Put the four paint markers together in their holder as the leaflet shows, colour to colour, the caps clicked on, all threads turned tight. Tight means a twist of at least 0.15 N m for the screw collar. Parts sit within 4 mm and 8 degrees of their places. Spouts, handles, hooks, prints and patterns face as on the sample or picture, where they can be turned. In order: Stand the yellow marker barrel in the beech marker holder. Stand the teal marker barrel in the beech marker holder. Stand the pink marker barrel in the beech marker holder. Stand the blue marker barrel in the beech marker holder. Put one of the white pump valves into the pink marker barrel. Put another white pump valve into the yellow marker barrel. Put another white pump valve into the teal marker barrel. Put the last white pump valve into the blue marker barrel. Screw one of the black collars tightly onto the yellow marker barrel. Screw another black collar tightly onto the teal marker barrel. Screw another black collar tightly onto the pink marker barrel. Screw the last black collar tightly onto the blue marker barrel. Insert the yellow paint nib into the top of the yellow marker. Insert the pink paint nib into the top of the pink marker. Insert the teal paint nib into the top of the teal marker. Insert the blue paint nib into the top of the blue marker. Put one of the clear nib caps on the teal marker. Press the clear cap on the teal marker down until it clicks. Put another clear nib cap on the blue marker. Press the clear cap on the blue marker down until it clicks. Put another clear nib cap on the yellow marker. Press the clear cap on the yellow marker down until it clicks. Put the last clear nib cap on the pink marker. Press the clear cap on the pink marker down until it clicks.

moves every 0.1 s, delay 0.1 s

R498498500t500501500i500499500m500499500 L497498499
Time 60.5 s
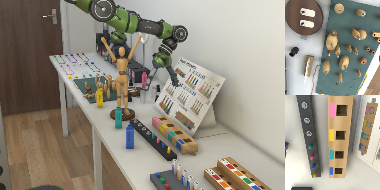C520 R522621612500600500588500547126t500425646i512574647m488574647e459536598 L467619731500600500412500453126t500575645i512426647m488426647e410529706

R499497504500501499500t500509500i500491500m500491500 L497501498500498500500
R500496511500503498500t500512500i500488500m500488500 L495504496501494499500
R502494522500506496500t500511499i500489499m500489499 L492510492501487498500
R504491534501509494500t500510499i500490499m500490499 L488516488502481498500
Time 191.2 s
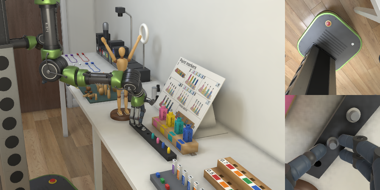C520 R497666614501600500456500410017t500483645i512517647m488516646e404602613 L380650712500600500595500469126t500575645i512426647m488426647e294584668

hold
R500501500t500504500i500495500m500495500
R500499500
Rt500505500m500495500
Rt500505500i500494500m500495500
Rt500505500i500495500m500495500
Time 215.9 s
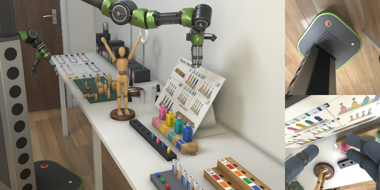C520 R559598633500599512506512401037t500472645i512526647m488526647e479544639 L351650761500600500599500490126t500575645i512426647m488426647e276584699

B517541528
B513530521
B509519513
hold
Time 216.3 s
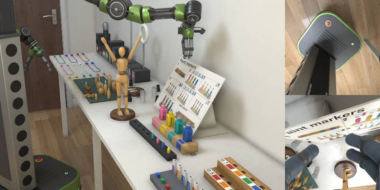C520 R554598669499599511514511402037t500472645i512526647m488526647e474544667 L336650779500600499600500498126t500575645i512426647m488426647e266583711

hold
hold
hold
hold
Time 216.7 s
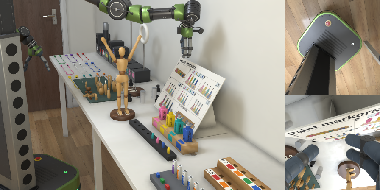C520 R554599671499599512515512402037t500472645i512526647m488526647e474544670 L335650779499600500600501499126t500575645i512426647m488426647e265584712

hold
hold
hold
hold
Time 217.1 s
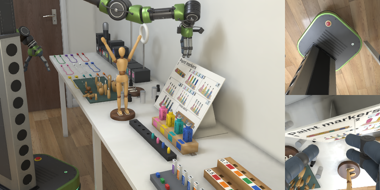C520 R554598673499599512515512402037t500472645i512526647m488526647e474544671 L334650780500600500600500499126t500575645i512426647m488426647e266584712

hold
hold
hold
hold
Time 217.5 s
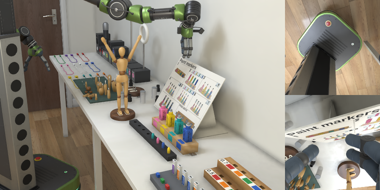C520 R554598672499599512515512402037t500472645i512526647m488526647e474544671 L335650780499600500600501499126t500575645i512426647m488426647e265584712

R501498507499499496500
R504498514497497492500
R507497524495494486500
R507497532493490482500
